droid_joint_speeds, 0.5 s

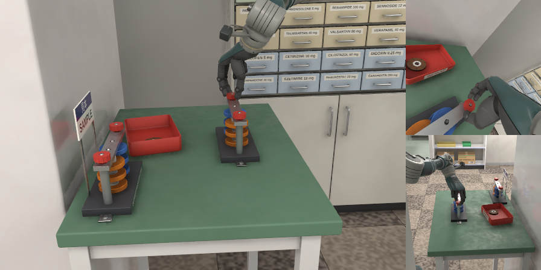R joints 69 33 -94 109 38 -104 124, 503 -100 119, -1 -1 -100, 67 -74 0, 29, tips 18 23 124, 24 64 126, 6 69 126, -10 42 56, -22 41 51. Torso joints 829. Camera 451 921 406, 12 -92 -37, -99 -12 -3

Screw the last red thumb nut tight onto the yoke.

[0.17, 0.44, -0.24, 0.27, -0.21, 1.11, -1.20, 0.57, -0.003, -0.003, 0.001, 0.000, 0.012, 0.000, 0.000, 0.006, -0.002, 0.000, -0.003, 0.011, 0.000, -0.002, 0.012, 0.000]
